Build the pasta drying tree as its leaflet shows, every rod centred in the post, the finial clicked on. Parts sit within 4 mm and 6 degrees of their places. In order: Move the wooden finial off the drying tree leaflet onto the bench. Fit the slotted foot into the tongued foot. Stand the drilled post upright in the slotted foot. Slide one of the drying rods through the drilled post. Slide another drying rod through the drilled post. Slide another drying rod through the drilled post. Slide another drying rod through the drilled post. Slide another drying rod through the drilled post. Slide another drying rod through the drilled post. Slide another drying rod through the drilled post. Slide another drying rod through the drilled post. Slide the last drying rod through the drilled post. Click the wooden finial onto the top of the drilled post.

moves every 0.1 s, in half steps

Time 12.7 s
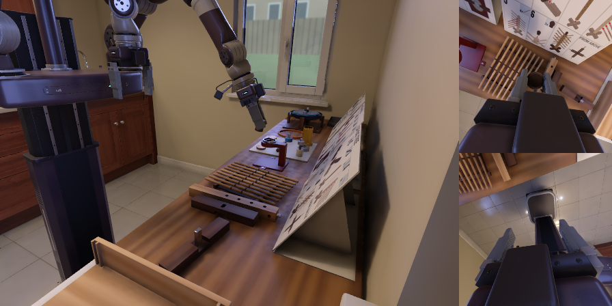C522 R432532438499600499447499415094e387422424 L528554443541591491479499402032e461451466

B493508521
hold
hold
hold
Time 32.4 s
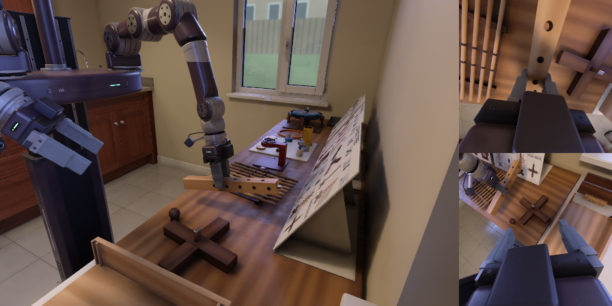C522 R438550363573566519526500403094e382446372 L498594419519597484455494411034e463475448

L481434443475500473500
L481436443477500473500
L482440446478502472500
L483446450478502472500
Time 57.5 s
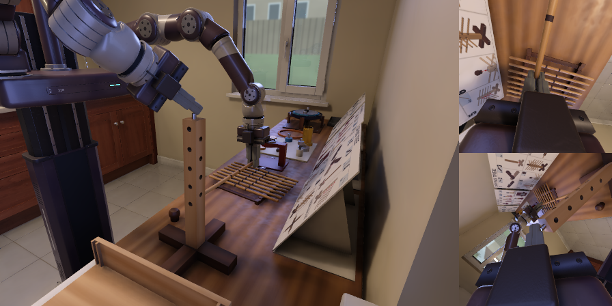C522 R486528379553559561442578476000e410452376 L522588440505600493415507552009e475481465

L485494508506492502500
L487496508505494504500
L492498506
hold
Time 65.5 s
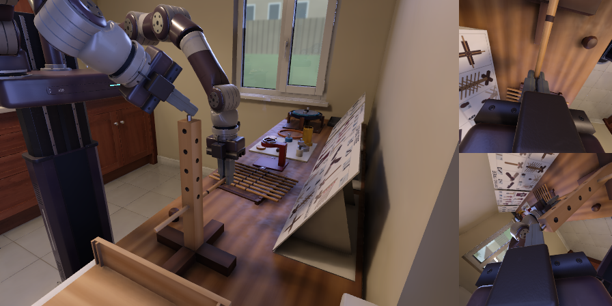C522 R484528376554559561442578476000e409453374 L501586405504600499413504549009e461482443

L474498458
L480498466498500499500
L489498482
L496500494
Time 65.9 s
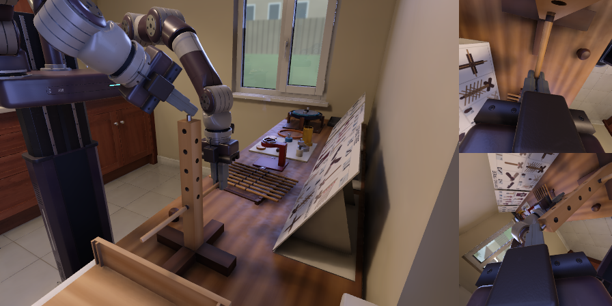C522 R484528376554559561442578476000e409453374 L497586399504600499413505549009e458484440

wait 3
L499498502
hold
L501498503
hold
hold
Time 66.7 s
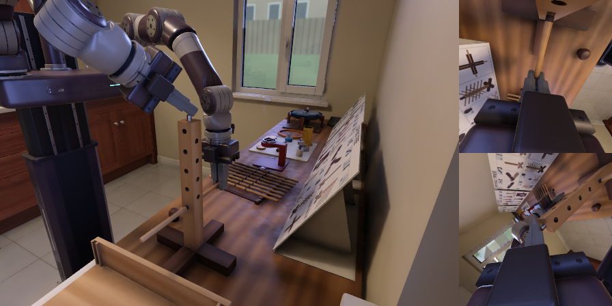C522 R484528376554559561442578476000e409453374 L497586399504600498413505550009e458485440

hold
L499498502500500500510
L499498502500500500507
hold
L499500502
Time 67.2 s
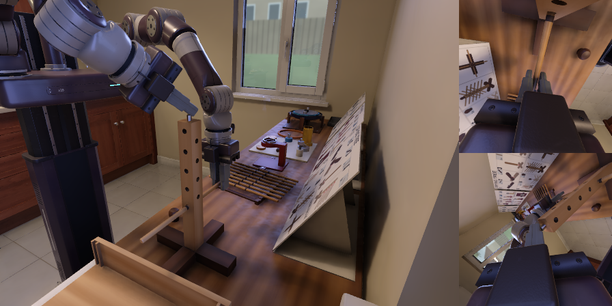C522 R484528376554559561442578476000e409453374 L497586399504600498413504550016e458485440

L499488502
L497466503
L494458523
L491466558
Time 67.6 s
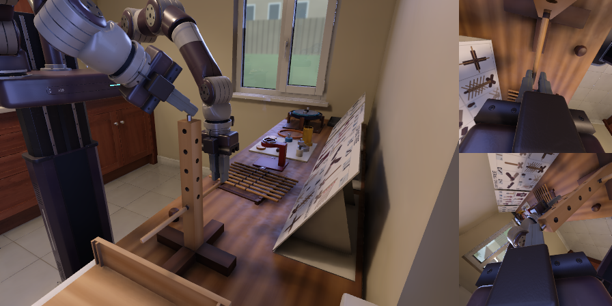C522 R484528376554558561442578476000e409453374 L497580402505600498413505550016e458478441

L487484589500496500500
L487500603500488500500
L487514597501478503500
L490522575501468503500
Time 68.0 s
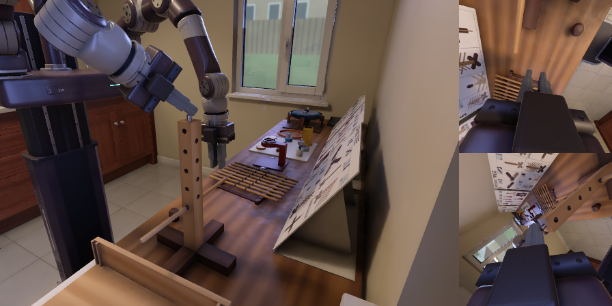C522 R484528376554559561442578476000e409453374 L494581421504600498408505540016e460467448

L494528555501464503500
L494530549501462503500
L493528546501462503500
L495526547499462502500
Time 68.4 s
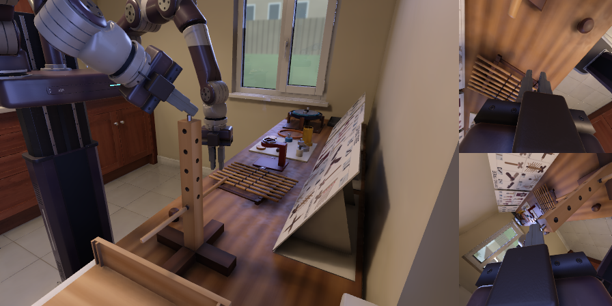C522 R484528376554559561442578476000e409453374 L493587431503600500401503513016e463468452

L494528549500462500500
L495528547500462500500
L493528546499462502500
L493526546499462502500
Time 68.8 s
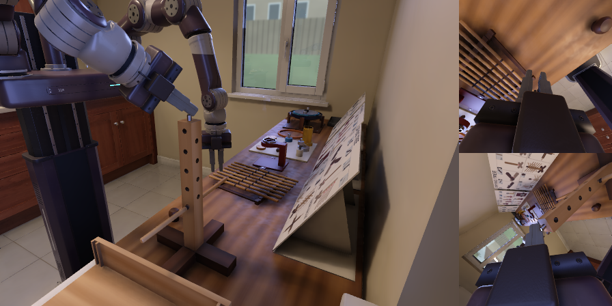C522 R484528376554559561442578476000e409453374 L492593441502600500401502485016e467471456

L493526546502462501500
L495526547500464500500
L495528547499464502500
L493528546499462502500
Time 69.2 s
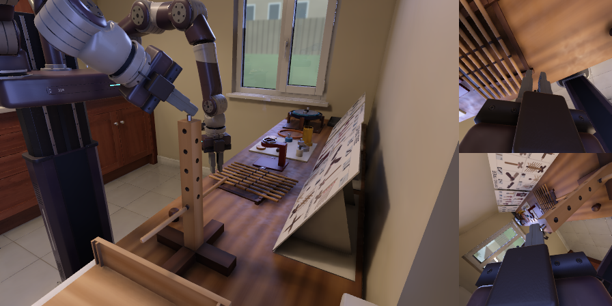C522 R484528376554559561442578476000e409453374 L491599450501600501409501459016e470474460

L493528546500462500500
L495526547500462500500
L496526545499462502500
L496528545499462502500
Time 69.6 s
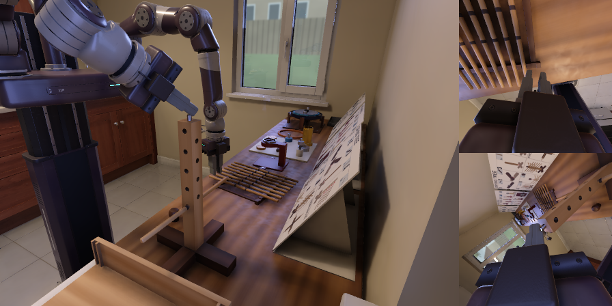C522 R484528376554559561442578476000e409453374 L490605460500600500424500435016e473479466

L494526542500466500500
L494522538502468501500
L494518532502474501500
L496514524500482500500
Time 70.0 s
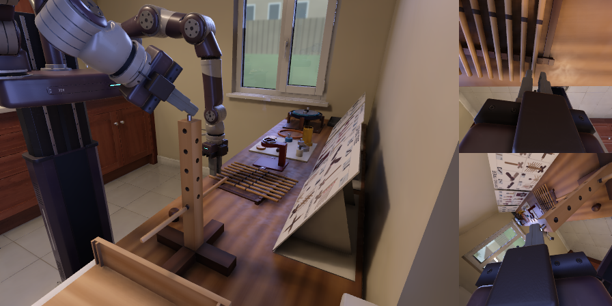C522 R484528376554559561442578476000e409453374 L489609467499600501439500420016e476483471

L497508514500488500500
hold
L499498502
hold
hold
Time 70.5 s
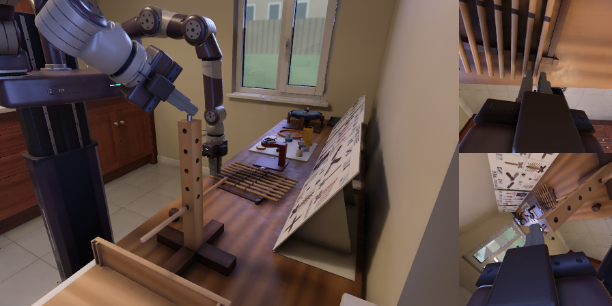C522 R484528376554559561442578476000e409453374 L489610468499600501442500418016e476484473

L500516500
L500532500498500499500
L500536500
L502530501
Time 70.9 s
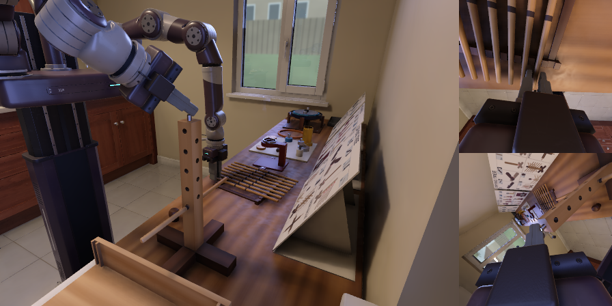C522 R484528376554559561442578476000e409453374 L489615468499600500442500418016e477489473

L500516500
hold
L498498499
hold
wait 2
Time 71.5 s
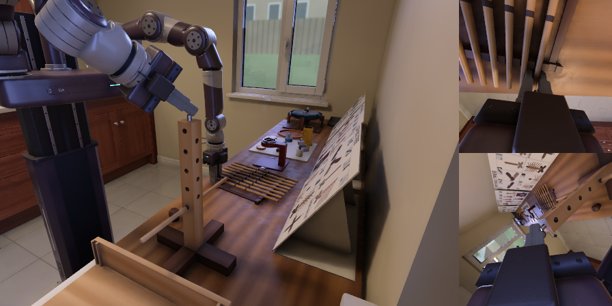C522 R484528376554559561442578476000e409453374 L489618468500600500442500418016e477491473

L500500500500500500484
hold
hold
hold
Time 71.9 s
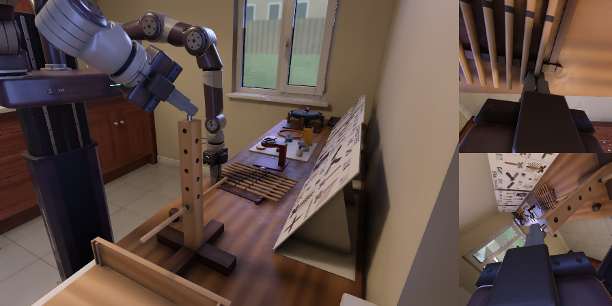C522 R484528376554559561442578476000e409453374 L489618468500600500442500418009e477492473

L498484499
L498460499500502500500
L506444496500510500500
L515438486501522498500
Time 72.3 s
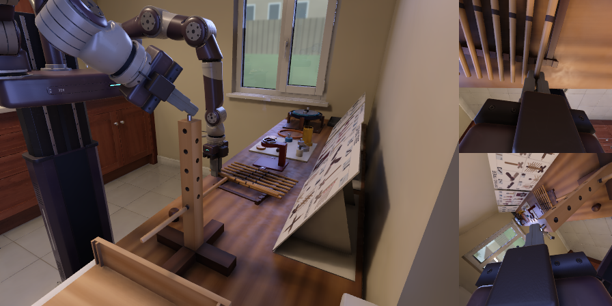C522 R484528376554559561442578476000e409453374 L490609468500600500438500421009e476485473

L524440479501532498500
L527448475501536496500
L528456473501538496500
L528456473501540496500
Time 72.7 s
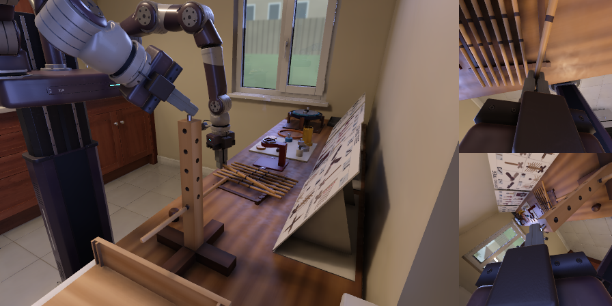C522 R484528376554559561442578476000e409453374 L496599462503600501419502441009e475476470

L530456474501540496500
L530456474501540496500
L527456475501538498500
L530454474499538496500
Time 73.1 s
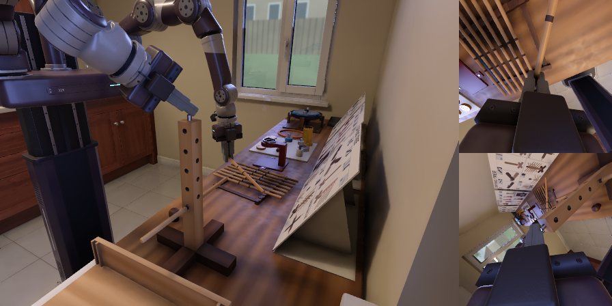C522 R484528376554559561442578476000e409453374 L502590457505600500406505466009e473469469

L527458475499540496500
L527460475501540496500
L528460473501538496500
L528466473501538496500
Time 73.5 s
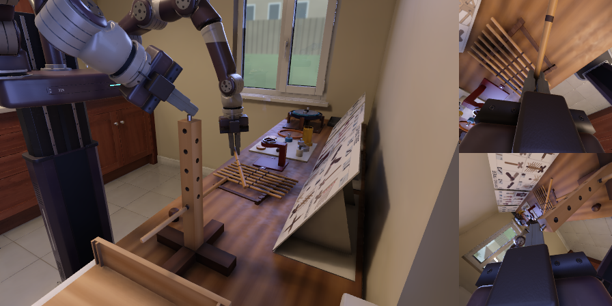C522 R484528376554559561442578476000e409453374 L509581451508600498400508498009e471464467

L530472474501540496500
L529478476501540496500
L530482474499538496500
L528484473499538496500
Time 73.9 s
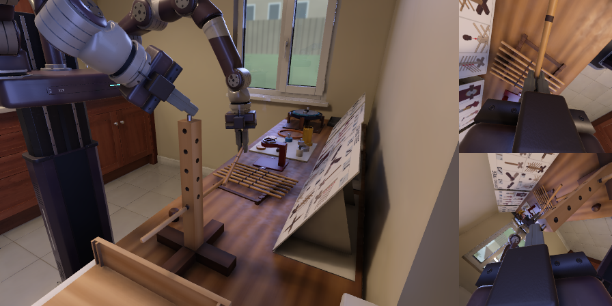C522 R484528376554559561442578476000e409453374 L515577446509600497403510523009e471464466

L525486475499536496500
L522488478499534496500
L519492481499528497500
L515492486501520498500
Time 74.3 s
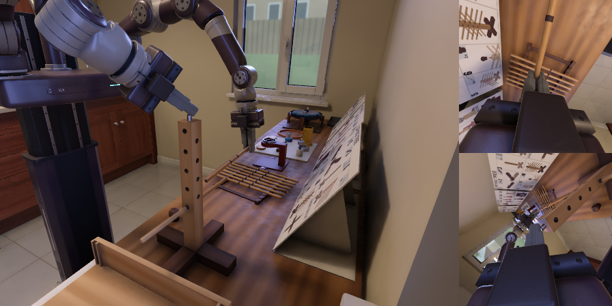C522 R484528376554559561442578476000e409453374 L519575441510599494411512545009e471466465

L509494492501512498500
hold
hold
hold
L494498492
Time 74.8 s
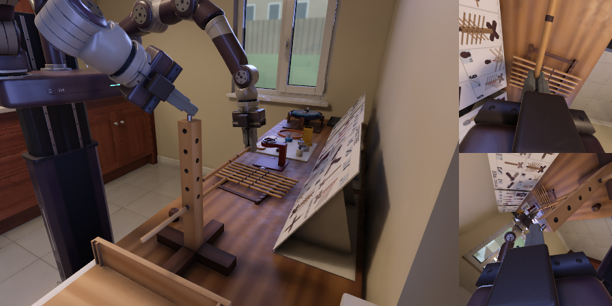C522 R484528376554559561442578476000e409453374 L520575441511599494413512548009e471466465

L489496484
L487494481
L489494484
L493496489500502500500
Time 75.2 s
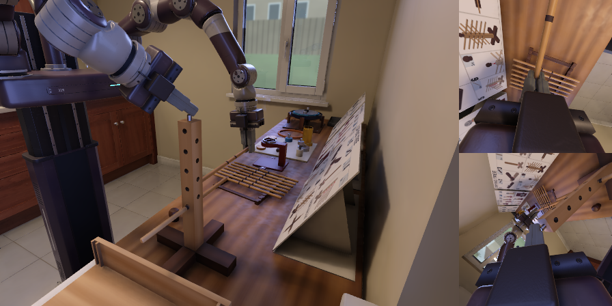C522 R484528376554559561442578476000e409453374 L518574437511599494413512548009e470466463

hold
hold
L497498501
L497498501
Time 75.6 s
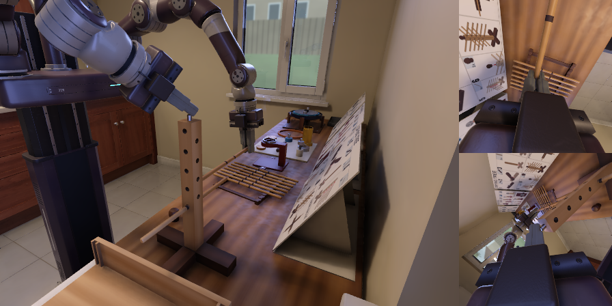C522 R484528376554559561442578476000e409453374 L518574437511599494414512549009e470466463

L498498499
L497498495
L495498490
L494498487
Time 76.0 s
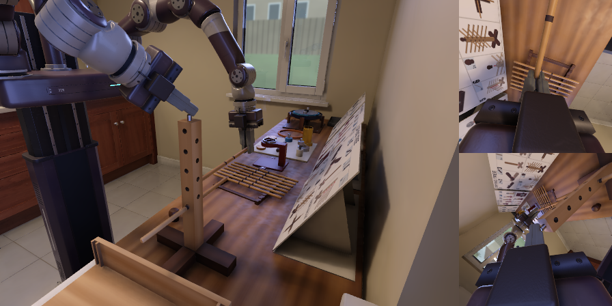C522 R484528376554559561442578476000e409453374 L517574435511599494414512549009e469466462

L494498487
L494498492
hold
hold
hold
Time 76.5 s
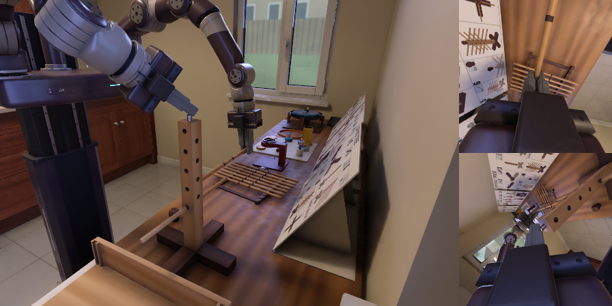C522 R484528376554559561442578476000e409453374 L517574434511599494414512549009e469466461

L489500484
L480500464
L474498453
L472498451
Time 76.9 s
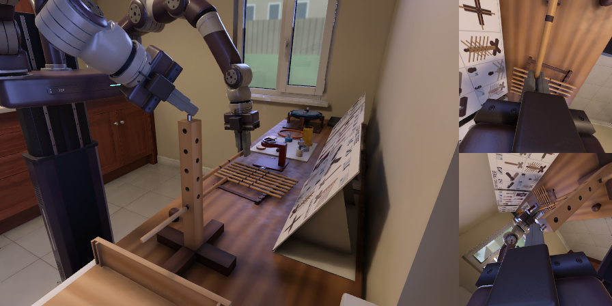C522 R484528376554559561442578476000e409453374 L513574428511599494414512549009e467466457

L471498448
L471500448
L470500450
L472498451
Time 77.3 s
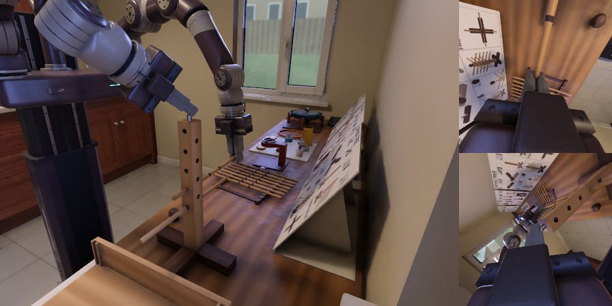C522 R484528376554559561442578476000e409453374 L507574417511599495413512549009e463467451

L471498448
L471500448
L472500451498500499500
L472498451
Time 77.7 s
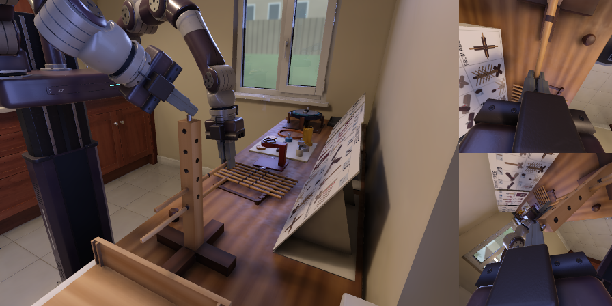C522 R484528376554559561442578476000e409453374 L502574406511599494414512549009e458469445

L477498456
L480498466
L489498482
hold
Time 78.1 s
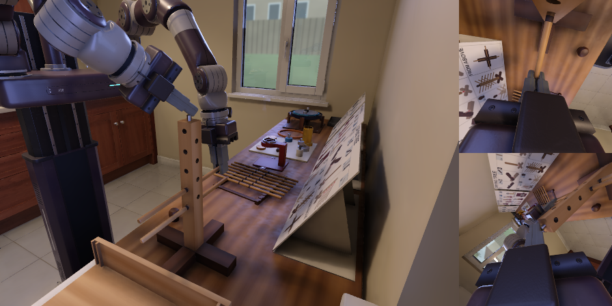C522 R484528376554559561442578476000e409453374 L497574399511599494414513549009e455471441

hold
hold
L499500502500498500510
L500500500500498500507
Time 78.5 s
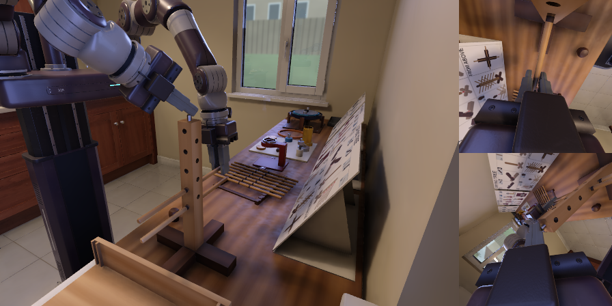C522 R484528376554559561442578476000e409453374 L497574399511599494414513549018e455471441

hold
L499498502
L499486504
L496466507
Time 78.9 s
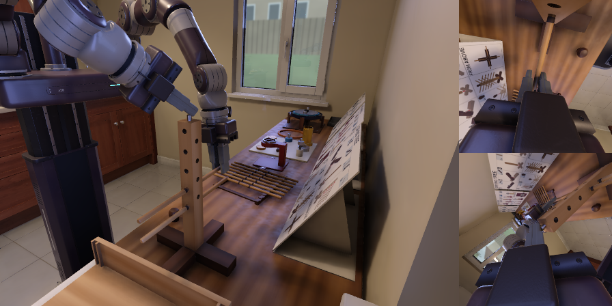C522 R484528376554559561442578476000e409453374 L497571399511599494414513549016e455469442

L491458527
L489468559
L487486589500496500500
L487504603501490503500
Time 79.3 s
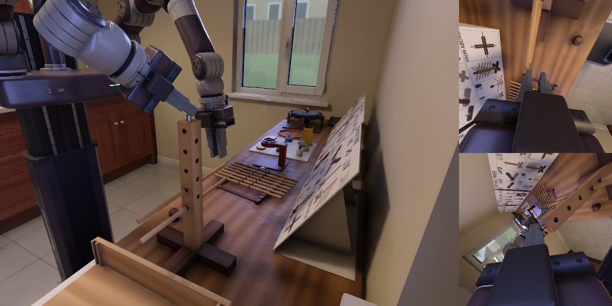C522 R484528376554559561442578476000e409453374 L495568414512599494412513546016e455457449

L489520595501480504500
L495532577501470504500
L497538558501464504500
L497540554501462504500
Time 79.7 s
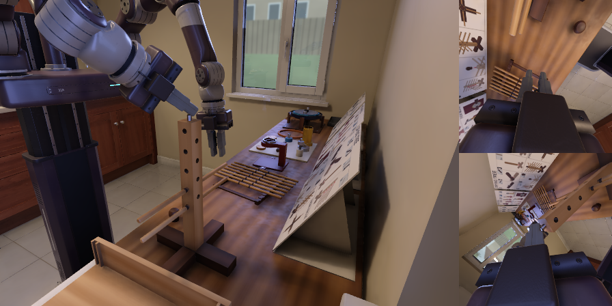C522 R484528376554559561442578476000e409453374 L494574427510599496404510526016e459458453

L497538552499462502500
L497536552499462502500
L497536552499462504500
Re504508499 L498538550501464504500e527522513
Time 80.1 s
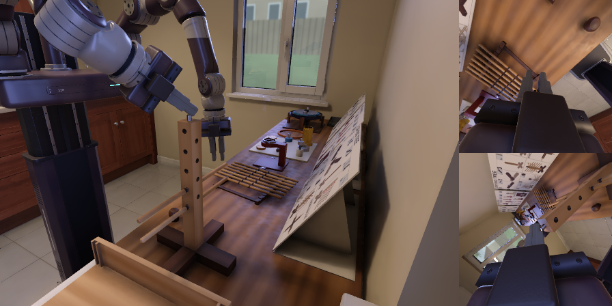C522 R484528376554559561442578476000e409453374 L494582438508600498400508499016e463462456

L497540552501462504500
L498538550499462504500
L498536550499462502500
L498536550499462502500
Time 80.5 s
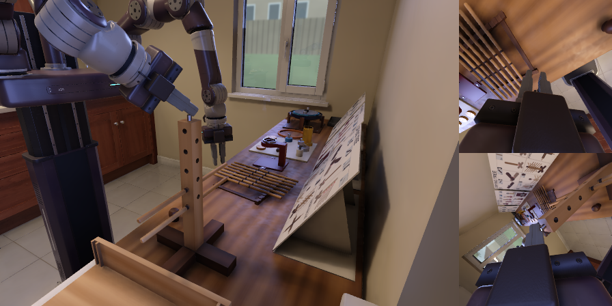C522 R484528376554559561442578476000e409453374 L494590448506600500404506472016e468467460

L497538552499462504500
L500538551499464504500
L498538550499464504500
L498538550501462503500
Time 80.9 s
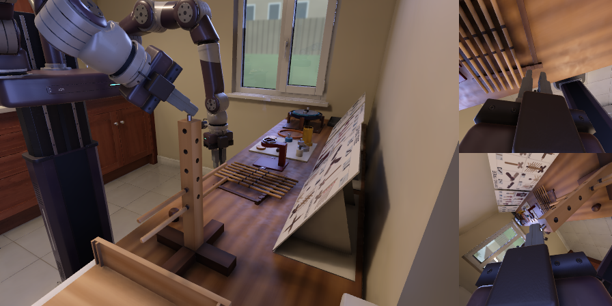C522 R484528376554559561442578476000e409453374 L493599459503600500415502447016e473473466

L498538550501462503500
L498536550499462504500
L497534547499466504500
L498530544499470502500
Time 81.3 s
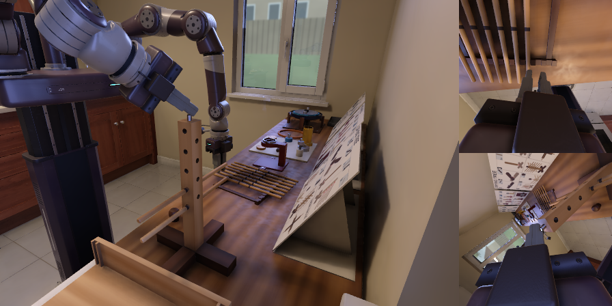C522 R484528376554559561442578476000e409453374 L493607469500600500432500427016e477480473

L497524533499474502500
L498518525500480500500
L499510516500488500500
hold
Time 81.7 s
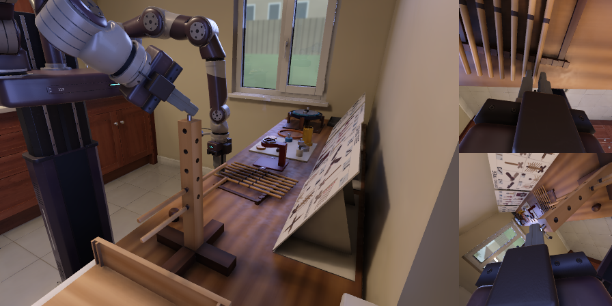C522 R484528376554559561442578476000e409453374 L493610473499600500442499419016e478484478

hold
hold
L498500499
L498502499
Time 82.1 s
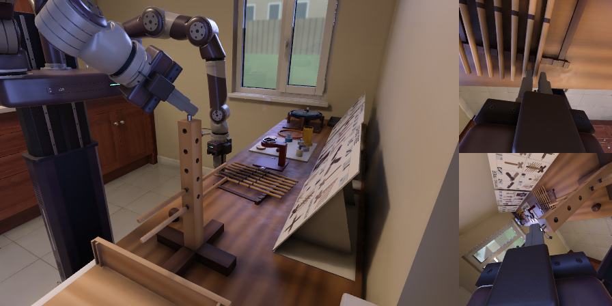C522 R484528376554559561442578476000e409453374 L493610473499600500442500419016e478484478

L498516499
L498530499
L498534499502500501500
L498530499
